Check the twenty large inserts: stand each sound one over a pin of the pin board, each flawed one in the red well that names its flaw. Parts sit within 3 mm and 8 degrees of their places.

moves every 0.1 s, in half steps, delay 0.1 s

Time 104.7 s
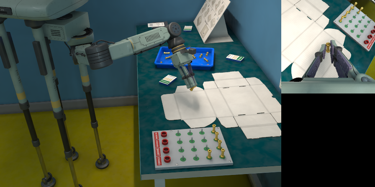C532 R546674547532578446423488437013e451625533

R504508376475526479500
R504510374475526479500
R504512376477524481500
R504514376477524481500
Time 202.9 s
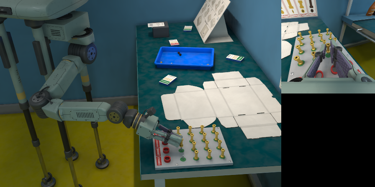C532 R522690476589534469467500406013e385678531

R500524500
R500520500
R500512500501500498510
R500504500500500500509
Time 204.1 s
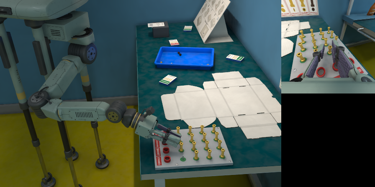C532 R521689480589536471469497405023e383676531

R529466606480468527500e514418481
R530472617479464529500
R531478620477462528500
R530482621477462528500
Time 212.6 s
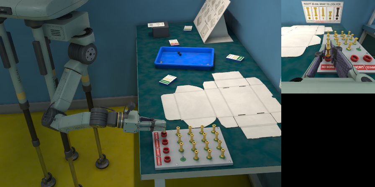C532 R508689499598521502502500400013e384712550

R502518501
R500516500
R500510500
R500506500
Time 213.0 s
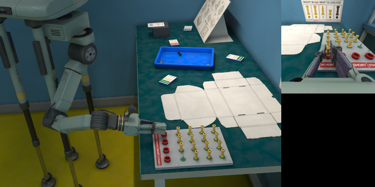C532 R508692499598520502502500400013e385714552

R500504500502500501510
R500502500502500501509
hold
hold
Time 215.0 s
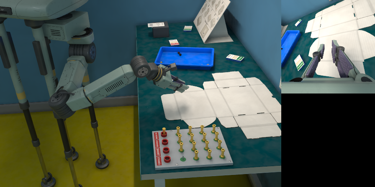C532 R536677555570562535510541409023e408674524

R526496623505496536500e605430493
R520498627504496535500e608432502
R514498625501496533500
R508500628498498533500
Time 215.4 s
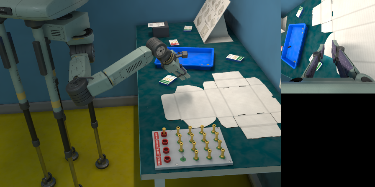C532 R541676581550577540501545411023e429659522

R500500627496500532500
R493504627492500531500
R488504628490500530500
R480508625487502528500
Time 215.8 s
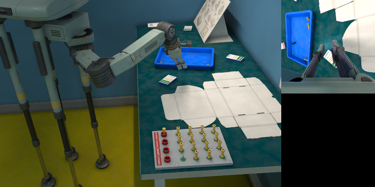C532 R541676609530588536491540409023e452643528

R474510623485504526500
R467512622482504524500
R461514620481504523500
R457518612479504519500e583460599
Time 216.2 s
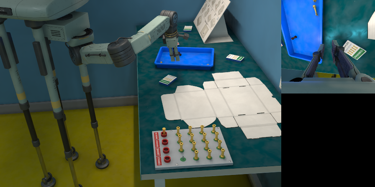C532 R535679635513596524482526405023e473629544

R453522607478504516500e585494600
R451526596478504513500e574506595
R456532579481504509500e555498588
R463534560484504505500e538492570
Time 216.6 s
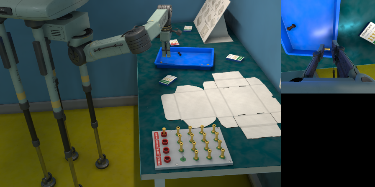C532 R525684656502600507477508403023e490625565

R471536543489502504500
R484534525493502502500
R494528511
R498514503
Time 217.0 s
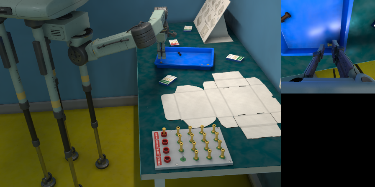C532 R520691664500600499475500403023e496625577

hold
hold
hold
R500510500
R500518500
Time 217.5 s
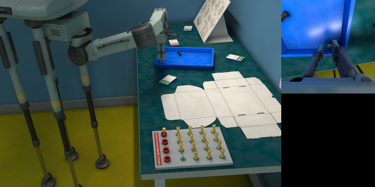C532 R520692665500600500475500403023e497625577

R500522500
R501520498
R500516500
R503512500
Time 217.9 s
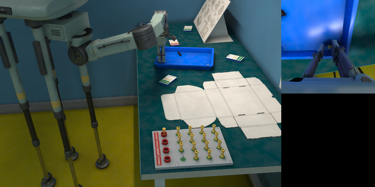C532 R520696665500600500475500403023e497627577

R506506499
R512502497
R515502496
R516502495
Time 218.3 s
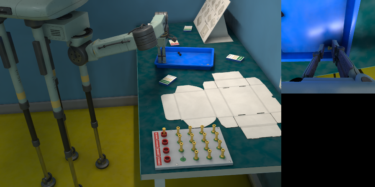C532 R521698664500600500475500403023e498628577

R512502497
R508502499
R506502499
R506500499
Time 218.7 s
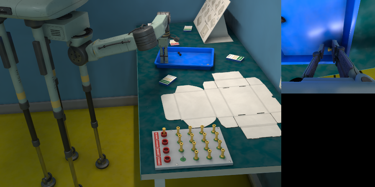C532 R524698664500600500475500403023e498628577

R506500499
R506498499
R506496499
R504494498
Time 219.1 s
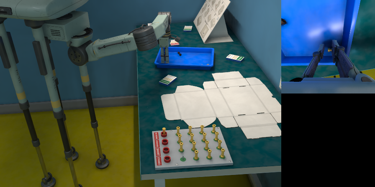C532 R525697663500600500475500403023e498628577

R501484498
R500474500500498500500
R500478500499492502500
R500490500496484502500
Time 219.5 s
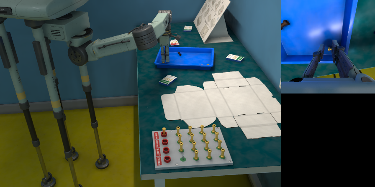C532 R525694663500600500475500403023e497627577

R497496500494474501500
R494494501493464502500
R494492501491454506500
R496492502488448506500
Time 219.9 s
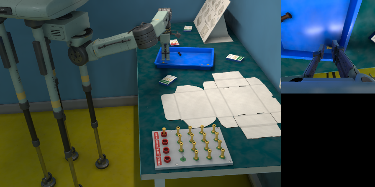C532 R525692663499600496493496400023e498627579

R496492502490444507500
R494494501488442509500
R494494498489442512500
R494496501489442512500
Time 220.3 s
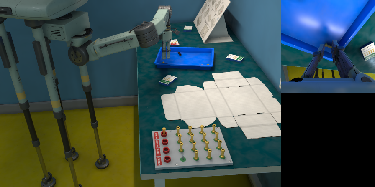C532 R524691663497599488533490406023e500627584

R494498501490444513500
R494498501489444514500
R496498499491446516500
R494500501491446516500
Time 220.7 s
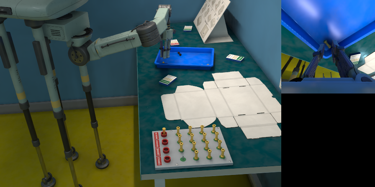C532 R523690663494597478570488429023e502628589

R496502499492452514500
R496502499494458515500e500486520
R497502500495466514500
R497500500496472509500
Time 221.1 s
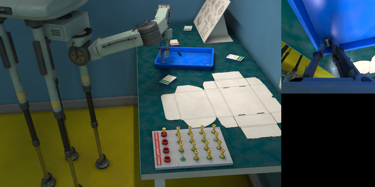C532 R522690663492595471591495459023e503629594

R498500499497480508500
R498500499498486506500
hold
hold
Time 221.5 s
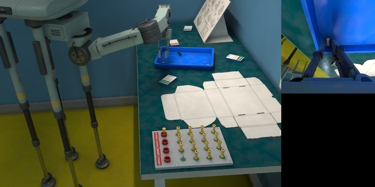C532 R521690663491594467597500474023e503628596

hold
R501512498
R501524498
R501534498
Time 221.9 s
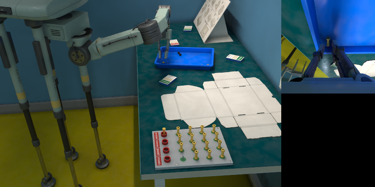C532 R521692663491594467597500475023e504629596

R500536500
R500528500
R500518500500500500486
hold
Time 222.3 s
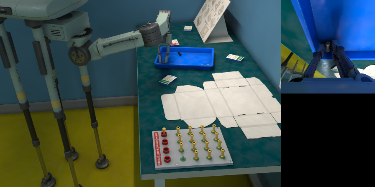C532 R522698663491594467597500475022e505632596

hold
hold
hold
hold
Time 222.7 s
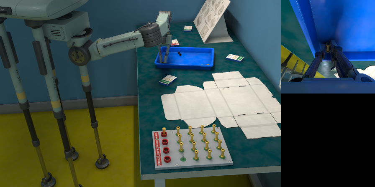C532 R521699663491594467597500475014e505633596

R500498500
R501482498500500500504
R502462497
R506440482506504499500
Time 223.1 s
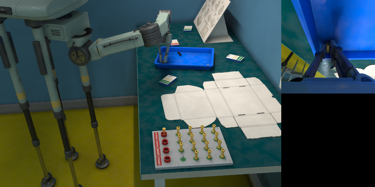C532 R522696663491594467597500475014e504632596

R512428464508508499500
R520426435516514499500
R529428410523518499500
R534438391527520497500
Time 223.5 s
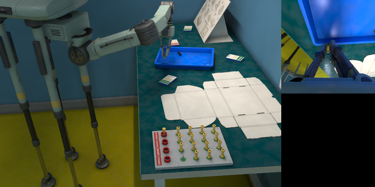C532 R525682653490597477595502468014e500626586

R534450383528522496500
R532462379526522495500
R529468377528522493500
R527474373527522490500
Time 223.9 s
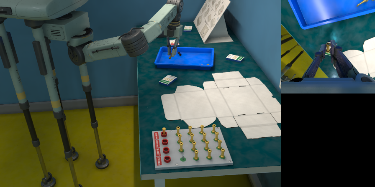C532 R532671628492600499589506454014e487626560

R525476369527522487500
R522482369525522486500
R519484370525522486500
R515488372524522485500
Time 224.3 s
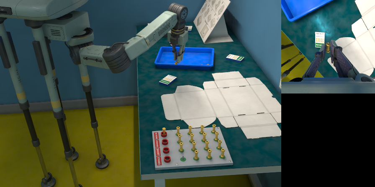C532 R537667601503598519581509442014e468633539

R513490368522522484500
R509494370520522483500
R506496370520522480500
R502498372520520480500
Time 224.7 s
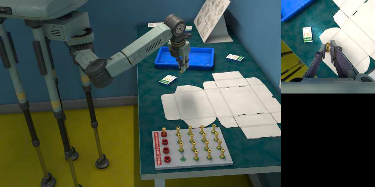C532 R539665573519592534572510431014e451643528

R501498371518520479500
R498502369517522477500
R492502372514522478500
R491504371514522478500
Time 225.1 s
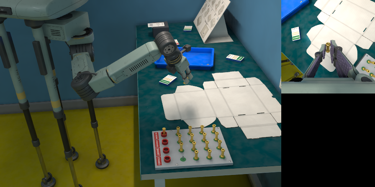C532 R539665545539582541562510422014e436653523

R490506373512522477500
R486510375511522476500
R481512374511522476500
R478514375509522474500
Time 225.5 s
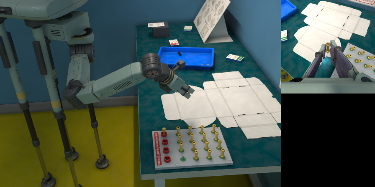C532 R536666518559570541551508414014e425662522

R477516376507524473500
R473520375506524472500
R470524376505524474500
R470528383503522475500
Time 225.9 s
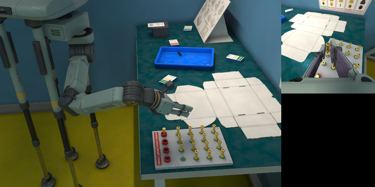C532 R530670491577554533537504407014e419671523

R469534387503522475500
R471540401502520477500
R475544419500516480500
R483548445500512487500
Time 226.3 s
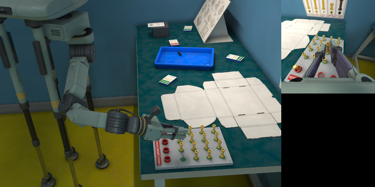C532 R524677469589539522524501403014e417679524

R491550466500508493500
R498544486500504497500
R501532496
R500516500
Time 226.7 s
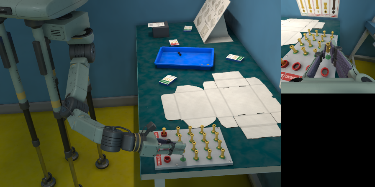C532 R522687462592534518519500402014e418684526

hold
hold
hold
R502504501
R502510501
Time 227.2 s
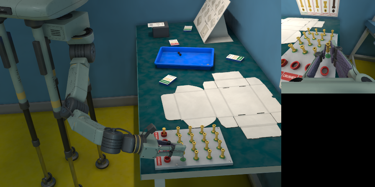C532 R522688462592534518519500402014e418685526

R500514500
R500516500
R500522500
R500528500
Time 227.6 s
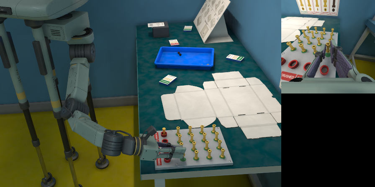C532 R522691462592534517519500402014e418686526

R500522500
R500512500499500502510
R500506500499500502509
R500502500
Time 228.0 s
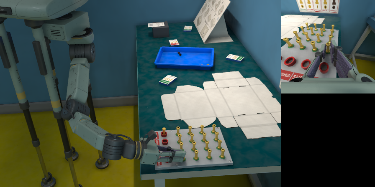C532 R522695462592535517519500402016e418688527

hold
R500496500
R491484498
R484466501502500501500
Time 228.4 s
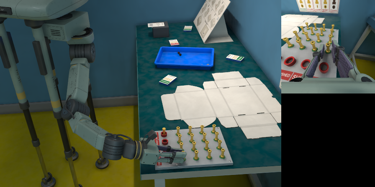C532 R522695462592535518519500402023e418688527

R487450518506500505500
R498442543516498509500
R510448577527496517500
R518456603534496525500
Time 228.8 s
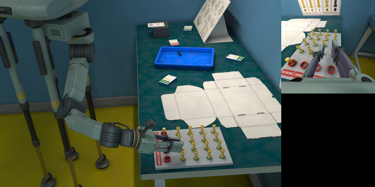C532 R520685468590538521519509402023e414685526

R522468615534496528500
R524474622535496531500
R524480625535498533500e501486496
R526482623533500532500
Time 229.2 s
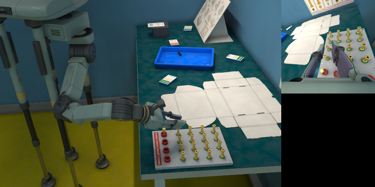C532 R525678493580549533516536408023e411681525

R526486626529502534500
R523486624527502535500
R524488625527504535500
R523490627524504535500
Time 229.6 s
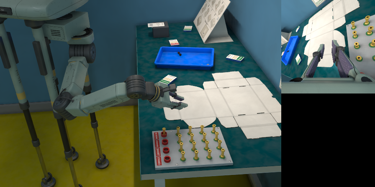C532 R530675519567560543502557418023e412677524

R523492627520506537500
R522492628517508537500
R522494628515510536500
R522494628515510536500
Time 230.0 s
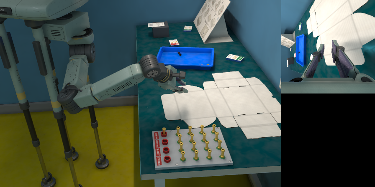C532 R535673546552570549481566427023e419668522

R520496627513512537500
R519496629508512536500
R517500632505514536500
R518500627502514534500
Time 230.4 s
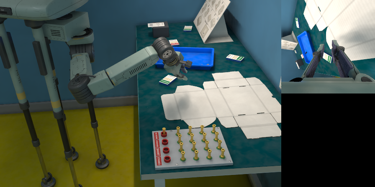C532 R539672574537578550457562435023e432656522

R516500629501516533500
R515500631499516532500
R515504628497518530500e596448546
R515506631496520529500
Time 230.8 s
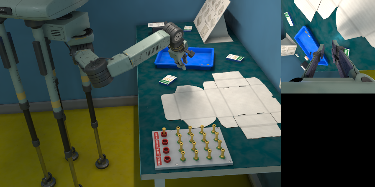C532 R543673601522586547436549441023e450642528

R514506632494520528500
R513508634491520528500
R512510631489520524500
R511510630489522522500
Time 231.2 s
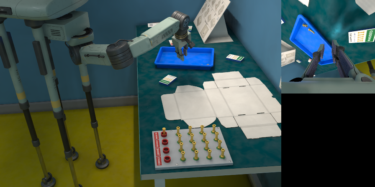C532 R546674629509592539419530449023e471631542

R509512629486522519500
R509516629485524516500e582488615
R509522626485524514500e578512617
R509528626485522514500e567512624
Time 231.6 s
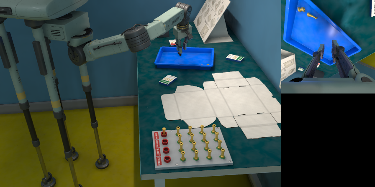C532 R548677657501596528409513461023e489624565

R507530612484520511500
R504532595487518508500
R504536575490516503500
R504538555493512502500
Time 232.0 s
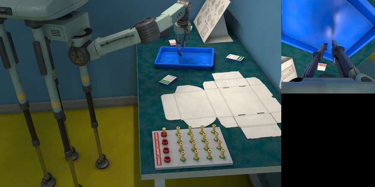C532 R549684679496598518404501474023e501625591

R503534530
R502528511498502499500
R500516503
R499506502
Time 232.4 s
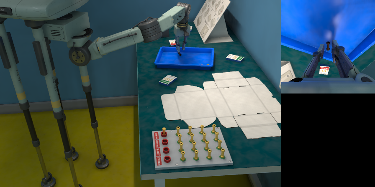C532 R549691685497599515403500478023e504628599

hold
hold
R500510500
R500524500
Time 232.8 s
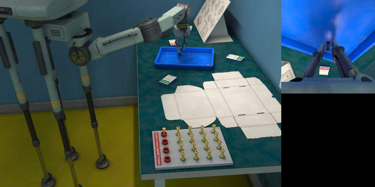C532 R549691685497599515403500478023e504628599

R501534498
R501536498
R500528500
R500518500502500501486
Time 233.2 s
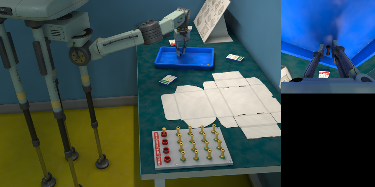C532 R549698685497599515403500478023e505631599

hold
hold
hold
R500500500
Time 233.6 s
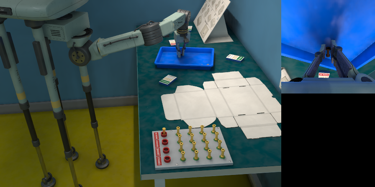C532 R549700685496599516403500478014e505632599

hold
R500498500498500499495
R498482499
R499462494501500498500
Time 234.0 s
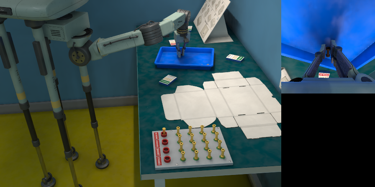C532 R549699685497599515403500478013e505632599

R500446473505498496500
R502440447508494493500
R501440414511490488500
R499446390514486485500
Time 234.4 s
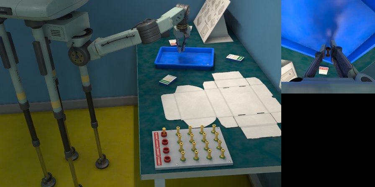C532 R550688678501598519403505475013e502627592

R498456374516486482500e440496363
R497468373513486480500e430506369
R496474370509486477500e420512373
R494478371508486476500
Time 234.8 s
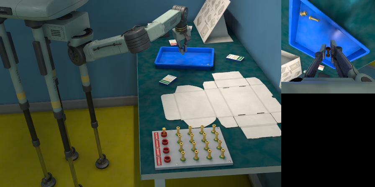C532 R549679651513595529408523467013e489625564

R492482370506486475500
R492484370506488472500
R491486371501488471500
R488488369500488470500
